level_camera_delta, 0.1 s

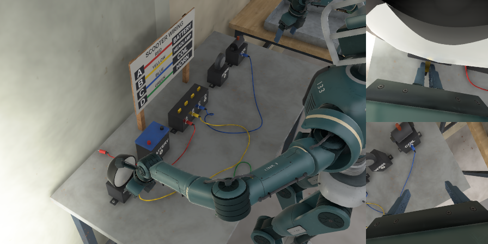R 426 911 1343, -13 98 17, 79 0 61, 88. L -167 1084 697, -32 92 20, 53 0 85, 11. Base. Camera 1133, 0 73 68, 100 0 0

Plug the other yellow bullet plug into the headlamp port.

R498501501500500500500 L491500505501500502489 B500500500
